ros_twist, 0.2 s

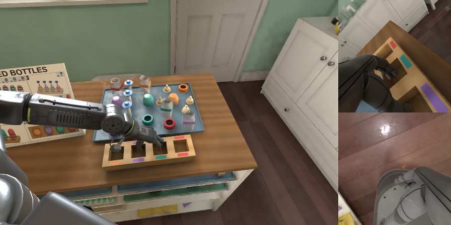R 181 -242 402, 47 69 -56, -40 -40 -83, 81, tips 13 -10 103, 18 89 104, 3 90 105, -11 90 102, -24 88 86. L 393 219 805, 0 0 -100, -48 88 0, 56, tips 13 -5 105, 20 -73 106, 5 -74 106, -8 -34 56, -18 -33 50. Base. Head 22 48. Camera 125 30 1365, 62 25 -74, 38 -93 0

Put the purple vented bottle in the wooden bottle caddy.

right_twist: {linear: {x: 0.000, y: 0.000, z: 0.000}, angular: {x: 0.00, y: 0.00, z: 0.00}}
right_gripper: {position: 0.081}
right_thumb: {thumb_x: 0.000, thumb_y: 0.000, thumb_z: 0.000}
right_index: {index_x: 0.000, index_y: 0.000, index_z: 0.000}
right_middle: {middle_x: 0.000, middle_y: 0.000, middle_z: 0.000}
right_ring: {ring_x: 0.000, ring_y: 0.000, ring_z: 0.000}
right_little: {little_x: 0.000, little_y: 0.000, little_z: 0.000}
left_twist: {linear: {x: 0.142, y: -0.069, z: 0.178}, angular: {x: 0.00, y: -0.01, z: -0.31}}
left_gripper: {position: 0.056}
left_thumb: {thumb_x: 0.000, thumb_y: 0.000, thumb_z: 0.000}
left_index: {index_x: 0.000, index_y: 0.000, index_z: 0.000}
left_middle: {middle_x: 0.000, middle_y: 0.000, middle_z: 0.000}
left_ring: {ring_x: 0.000, ring_y: 0.000, ring_z: 0.000}
left_little: {little_x: 0.000, little_y: 0.000, little_z: 0.000}
cmd_vel: {linear: {x: 0.000, y: 0.000}, angular: {z: 0.00}}
head: {pan: 0.00, tilt: 0.00}
